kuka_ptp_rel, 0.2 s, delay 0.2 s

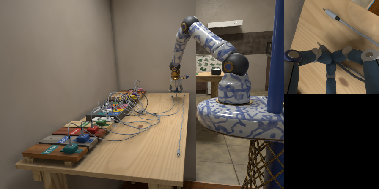R joints 40 46 -14 99 -47 14 -93, 367 -512 49, 2 -54 -84, 3 84 -54, 2, tips 0 -7 130, 9 4 132, -10 4 132. Torso joints 580. Base. Camera 248 988 395, 25 -94 -23, -97 -24 -6

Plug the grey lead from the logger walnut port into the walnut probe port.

PTP_REL {A1 7.72, A2 -2.07, A3 10.61, A4 -4.48, A5 8.73, A6 8.88, A7 -5.54}
GRIP(0.0)
